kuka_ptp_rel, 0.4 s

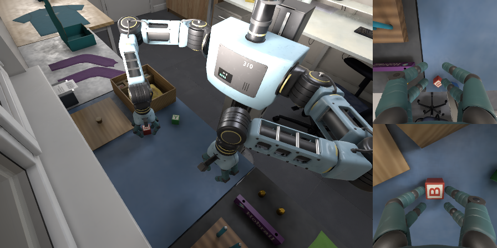R joints 93 54 -107 115 -94 76 91, 422 -193 34, 0 0 -100, -87 49 0, 35, tips 19 -26 131, 19 26 131, -19 26 131, -19 -26 131. L joints 99 51 -90 118 -82 93 -32, 411 163 156, 0 0 -100, -15 -99 0, 26, tips 19 21 131, 19 -21 131, -19 -21 131, -19 21 131. Torso joints 597. Base. Camera 690 259 716, -48 -41 -78, -69 73 4

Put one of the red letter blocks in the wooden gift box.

R: GRIP(30.3)
R: SET_thumb({thumb_x 0.0, thumb_y -0.4, thumb_z 0.1})
R: SET_index({index_x 0.0, index_y 1.4, index_z 0.1})
R: SET_middle({middle_x 0.0, middle_y -5.4, middle_z 0.0})
R: SET_ring({ring_x 0.0, ring_y 5.5, ring_z 0.0})
